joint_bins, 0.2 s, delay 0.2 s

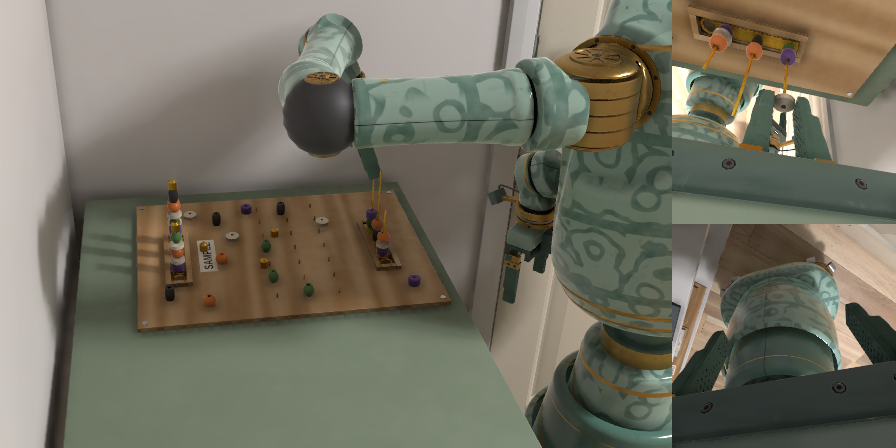R joints -7 4 -41 118 40 -130 86, 228 -60 715, 0 0 -100, 0 -100 0, 110. L joints 95 47 -92 108 135 -96 135, 420 161 962, -23 -25 -94, 73 -68 0, 20. Torso joints 312. Base. Camera -252 1215 1583, 49 -71 -50, -81 -59 3

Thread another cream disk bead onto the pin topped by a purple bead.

128 128 128 128 128 128 128 255 125 128 128 127 124 130 126 1 128 128 128 128
